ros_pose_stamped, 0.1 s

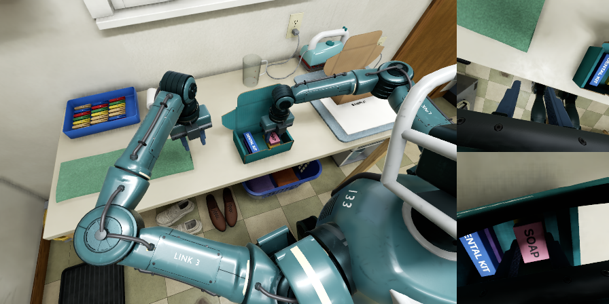R 471 -30 40, 0 0 -100, -8 -100 0, 39. L 459 274 199, 1 -1 -100, -1 -100 1, 40. Base. Camera 86 320 705, 50 -21 -84, -41 -91 -2
right_pose: {position: {x: 0.4708, y: -0.0303, z: 0.0396}, orientation: {x: 0.999, y: -0.042, z: -0.002, w: 0.001}}
right_gripper: {position: 0.0393}
left_pose: {position: {x: 0.4590, y: 0.2738, z: 0.1995}, orientation: {x: 1.000, y: -0.006, z: 0.003, w: 0.004}}
left_gripper: {position: 0.0401}
base: {forward: 0.0000, left: 0.0000, turn_left: 0.000}

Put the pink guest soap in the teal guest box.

right_pose: {position: {x: 0.4706, y: -0.0300, z: 0.0371}, orientation: {x: 0.999, y: -0.043, z: -0.001, w: 0.001}}
right_gripper: {position: 0.0347}
left_pose: {position: {x: 0.4589, y: 0.2738, z: 0.1995}, orientation: {x: 1.000, y: -0.006, z: 0.003, w: 0.004}}
base: {forward: 0.0000, left: 0.0001, turn_left: 0.000}
